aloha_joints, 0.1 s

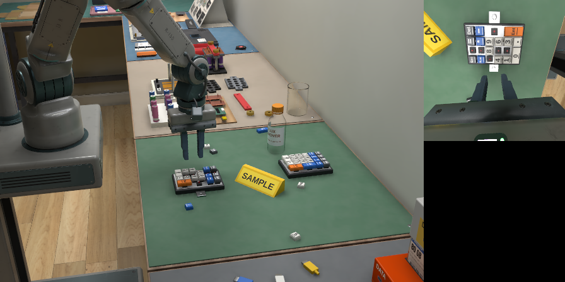R joints -115 -37 -123 134 -54 38 119, 399 -100 53, -1 0 -100, -100 -10 1, 27. Torso joints 479. Base. Camera 248 -1245 652, 15 88 -44, 98 -18 -2
[-2.011, -0.638, -2.142, 2.336, -0.949, 0.668, 2.074, 0.24, 0.479, 0.000, 0.000, 0.000]

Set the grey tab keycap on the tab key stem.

[-2.148, -0.689, -2.128, 2.270, -0.961, 0.722, 2.072, 0.24, 0.479, 0.000, 0.000, 0.000]
